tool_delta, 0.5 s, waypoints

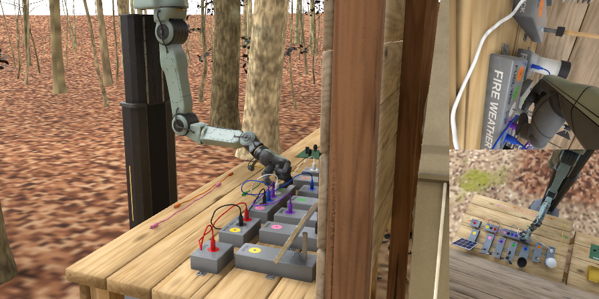R 193 553 1747, -11 47 -88, 99 7 -9, 1, tips 22 40 130, 24 66 132, 8 54 76, -14 52 67. Base. Camera 625, 0 23 97, 100 2 0

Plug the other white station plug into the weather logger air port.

R503500501493515513499t502518491i504483489m500500501r500499502 B500500500
